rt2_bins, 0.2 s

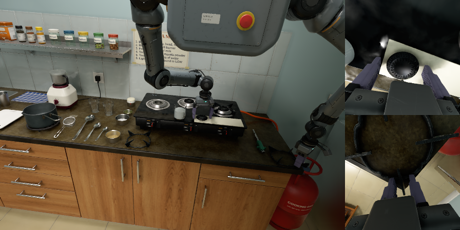R 156 -535 22, 0 0 -100, 70 -71 0, 30. L 367 -22 127, 0 0 -100, 17 -98 0, 92. Base. Camera -713 83 693, 88 6 -47, 10 -99 6

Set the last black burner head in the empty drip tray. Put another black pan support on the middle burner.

0 128 128 128 128 128 128 255 128 128 128 128 128 128 115 128 128 128
